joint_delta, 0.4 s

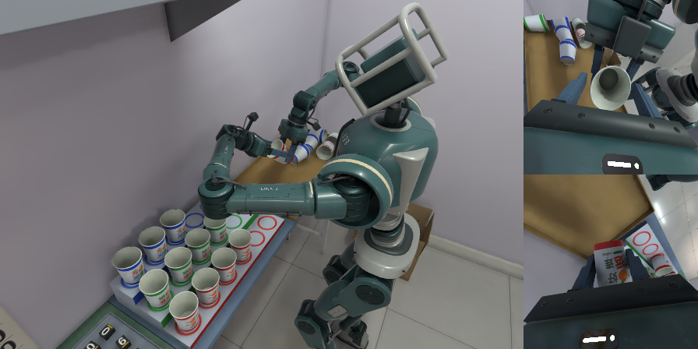R joints 101 44 -94 129 -91 69 -153, 369 -67 1054, 18 31 -93, -86 50 0, 52. L joints 87 31 -89 94 -36 62 -69, 386 -41 1091, -45 -75 -49, -87 48 7, 81. Torso joints 437. Base. Camera -64 815 1703, 41 -69 -60, -86 -51 -1

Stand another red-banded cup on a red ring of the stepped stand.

R500500500500500500500499 L499498499502498496501477
